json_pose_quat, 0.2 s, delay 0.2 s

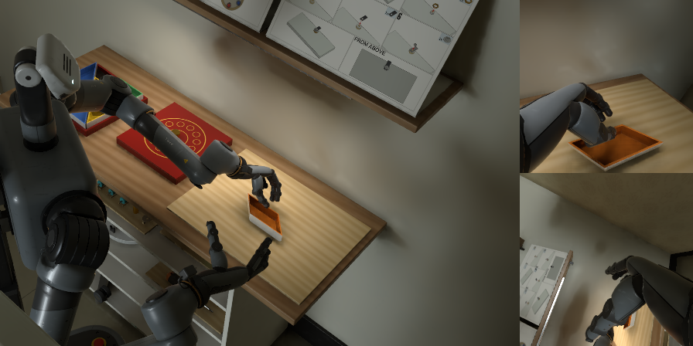R 355 -318 406, 53 84 13, 82 -48 -31, 96, tips 17 -13 122, 29 106 123, 6 107 125, -18 107 121. L 641 15 73, 22 -51 -83, -91 -41 1, 20, tips 17 -29 124, 25 -65 125, 6 -65 124, -13 -40 66. Base. Camera -78 -1035 1399, 39 61 -69, 89 -44 12
{"right": {"position": [0.355, -0.318, 0.406], "rotation": [0.461, -0.621, -0.222, -0.594], "gripper": 0.096, "thumb": [0.017, -0.013, 0.122], "index": [0.029, 0.106, 0.123], "middle": [0.006, 0.107, 0.125], "ring": [-0.018, 0.107, 0.121]}, "left": {"position": [0.641, 0.015, 0.073], "rotation": [0.161, 0.805, -0.519, 0.238], "gripper": 0.020, "thumb": [0.017, -0.029, 0.124], "index": [0.025, -0.065, 0.125], "middle": [0.006, -0.065, 0.124], "ring": [-0.013, -0.040, 0.066]}, "base": [0.000, 0.000, 0.000]}

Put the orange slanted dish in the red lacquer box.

{"right": {"position": [0.355, -0.317, 0.407]}, "left": {"position": [0.641, 0.015, 0.064], "index": [0.026, -0.065, 0.125]}}
